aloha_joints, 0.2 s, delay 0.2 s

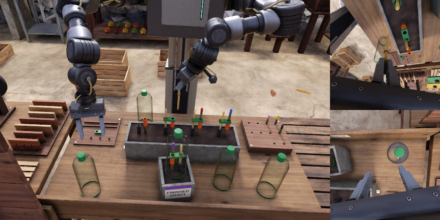R joints 100 24 -125 66 -50 13 -59, 708 -283 1056, 26 9 -96, 28 -96 -1, 62. L joints 97 17 -101 102 -57 21 58, 452 8 1110, -25 -39 -89, 85 -52 -1, 7. Torso joints 879. Base. Camera 1316 35 1689, -77 -8 -63, -11 99 2
[1.695, 0.304, -1.765, 1.784, -0.989, 0.361, 1.020, 0.06, 1.743, 0.422, -2.183, 1.144, -0.869, 0.231, -1.023, 0.56, 0.879, 0.000, 0.000, 0.000]

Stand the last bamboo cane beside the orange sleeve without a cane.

[1.724, 0.046, -1.770, 1.457, -0.976, 0.450, 1.041, 0.04, 1.653, 0.426, -2.179, 0.921, -0.786, 0.300, -1.208, 0.56, 0.881, 0.000, 0.000, 0.000]
